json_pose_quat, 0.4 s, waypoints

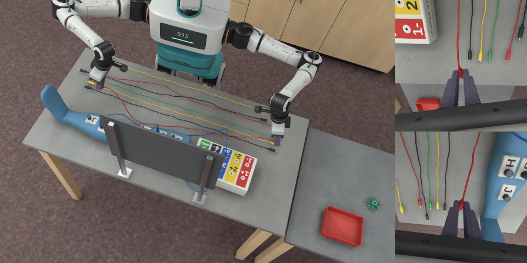R 392 -297 161, -1 -24 -97, 100 -9 1, 11. L 408 508 130, 7 24 -97, -99 -6 -8, 11. Base. Camera 1198 262 1449, -48 -6 -87, -26 96 8
{"right": {"position": [0.392, -0.297, 0.161], "rotation": [0.087, 0.733, 0.669, -0.087], "gripper": 0.011}, "left": {"position": [0.408, 0.508, 0.130], "rotation": [0.112, -0.727, 0.675, 0.059], "gripper": 0.011}, "base": [0.000, 0.000, 0.000]}

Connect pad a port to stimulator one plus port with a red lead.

{"right": {"position": [0.443, -0.187, 0.247], "rotation": [-0.025, 0.745, 0.665, 0.041], "gripper": 0.000}, "left": {"position": [0.467, 0.492, 0.188], "rotation": [0.011, -0.768, 0.636, -0.070], "gripper": 0.000}}
